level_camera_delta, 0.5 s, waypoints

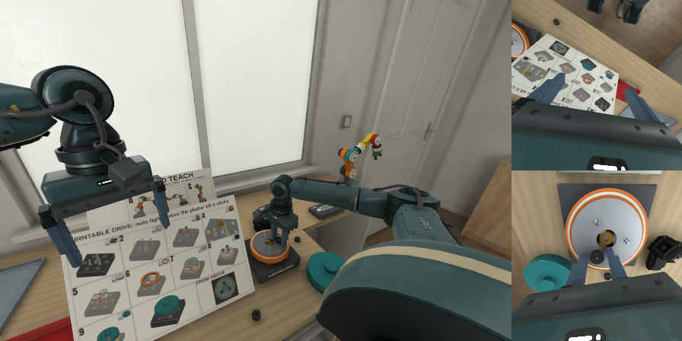R 81 482 500, 0 100 1, -64 0 77, 36. L -210 218 234, 0 100 0, -74 0 -68, 110. Base. Camera 574, 0 40 91, 100 0 0

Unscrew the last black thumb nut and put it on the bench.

R500500500500564500484 L500500500 B500500500
